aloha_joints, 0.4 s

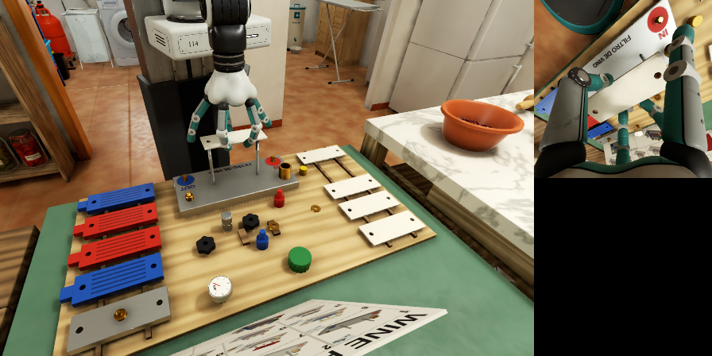R joints 15 22 131 0 26 -1, 443 -101 164, 2 -1 -100, 97 -24 2, 56, tips 0 -36 146, 98 -32 142, 22 30 147, -21 29 146, -89 -29 145. Torso joints 755. Base. Camera 914 -367 481, -61 48 -63, 60 80 3
[0.260, 0.377, 2.280, -0.001, 0.459, -0.012, 0.36, 0.000, -0.036, 0.146, 0.098, -0.032, 0.142, 0.022, 0.030, 0.147, -0.021, 0.029, 0.146, -0.089, -0.029, 0.145, 0.755, 0.000, 0.000, 0.000]

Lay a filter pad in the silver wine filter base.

[0.263, 0.408, 2.275, -0.003, 0.435, -0.023, 0.26, 0.000, -0.029, 0.143, 0.100, -0.033, 0.139, 0.019, 0.024, 0.145, -0.019, 0.022, 0.144, -0.089, -0.029, 0.145, 0.755, 0.000, 0.000, 0.000]
